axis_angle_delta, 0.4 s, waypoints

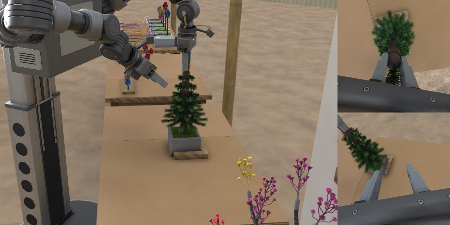R 507 -89 377, 42 61 -67, 82 -57 0, 50. L 505 161 359, 0 0 -100, 11 -99 0, 23. Base. Camera 1038 -1239 808, -36 84 -39, 92 40 2

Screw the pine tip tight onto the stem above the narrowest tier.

right position: 0.0 0.0 0.0; rotation: 0.94 -0.27 0.22 0.3
left position: 0.0 0.0 0.1; rotation: 0.00 0.00 -1.00 56.0; gripper: 0.0
base: 0.0 0.0 0.0
